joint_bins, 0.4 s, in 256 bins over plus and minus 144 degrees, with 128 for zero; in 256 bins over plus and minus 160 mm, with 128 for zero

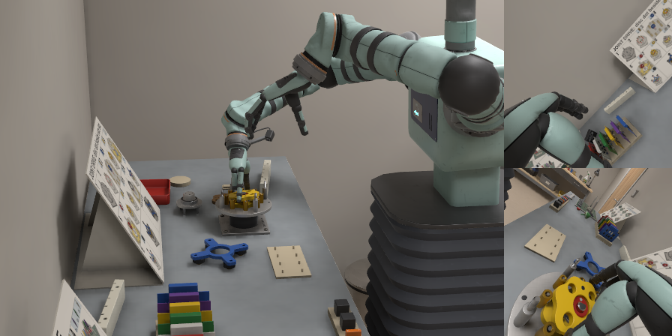R joints 44 67 -56 89 134 -59 -44, 450 -253 90, -10 14 -98, 33 94 10, 58, tips 13 -9 104, 13 87 105, 6 36 63. L joints 100 88 -70 126 110 -91 91, 437 239 405, 0 0 -100, -100 0 0, 81, tips 13 10 103, 18 -89 104, 3 -90 105. Torso joints 306. Base. Camera 646 1688 859, -11 -94 -34, -99 11 0

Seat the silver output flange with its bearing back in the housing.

128 128 128 128 128 128 128 148 128 135 128 128 122 129 128 128 128 128 128 128 128 128 128 128 255 128 128 128 128 128 128 128 128 128 128 128 128 128
